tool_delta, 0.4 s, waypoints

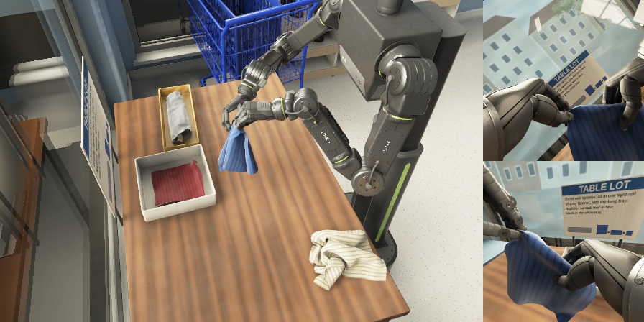R -45 863 925, 10 69 -72, -98 -8 -21, 13, tips 13 27 104, 17 52 105, 3 52 105, -11 52 102, -23 54 92. L -29 780 865, -58 81 4, 81 58 -1, 0, tips 13 -30 105, 17 -41 105, 4 -40 105, -11 -38 102, -24 -51 91. Base. Camera 1906, -2 74 68, 100 3 0

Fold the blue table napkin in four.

R482500498500501495499t500500500m500500500r500500500l500500500 L500500500t503476490i499515493m500506497r500500500l500500500 B500500500
